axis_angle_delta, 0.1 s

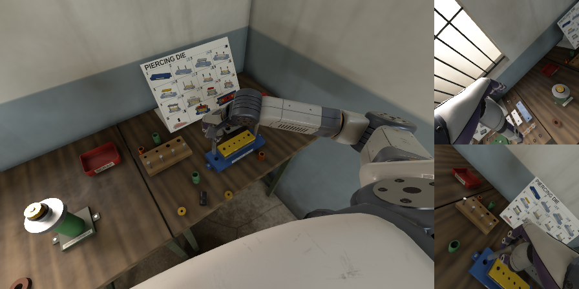R 496 -185 1007, 0 0 -100, 94 35 1, 7, tips 15 34 124, 24 55 125, 6 57 125, -10 43 56, -22 42 51. L 357 514 1380, 0 0 -100, -100 0 0, 96, tips 15 12 123, 21 -106 124, 4 -106 125, -13 -107 122, -28 -104 102. Base. Head -24 53. Camera 117 -31 1514, 55 -24 -80, -41 -91 0

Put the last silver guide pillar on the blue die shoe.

right position: -0.8 -0.8 -2.4; rotation: -0.12 0.95 0.28 0.3; gripper: 0.0; thumb: 0.0 1.1 -0.4; index: -0.2 -0.5 -0.2; middle: 0.0 -0.6 -0.3; ring: 0.0 0.1 0.0; little: 0.0 0.0 0.0
left position: 0.0 0.0 0.0; rotation: 0.73 0.68 0.05 0.1
base: 0.0 0.0 0.0
